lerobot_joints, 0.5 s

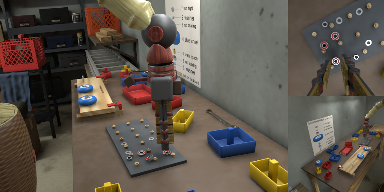R joints 37 26 28 77 0 48 -10, 547 -387 54, 0 0 -100, 46 89 0, 25. Torso joints 210. Base. Camera 274 -959 387, 35 88 -31, 92 -39 -7
{"j1.pos": 37.0, "j2.pos": 26.0, "j3.pos": 28.5, "j4.pos": 77.3, "j5.pos": 0.2, "j6.pos": 47.9, "j7.pos": -10.0, "grip.pos": 19, "t1.pos": 210.1, "forward.pos": 0.0, "left.pos": 0.0, "turn_left.pos": 0.0}

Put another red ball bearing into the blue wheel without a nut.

{"j1.pos": 37.0, "j2.pos": 26.8, "j3.pos": 28.8, "j4.pos": 77.0, "j5.pos": 0.3, "j6.pos": 47.1, "j7.pos": -10.0, "grip.pos": 19, "t1.pos": 210.1, "forward.pos": 0.0, "left.pos": 0.0, "turn_left.pos": 0.0}
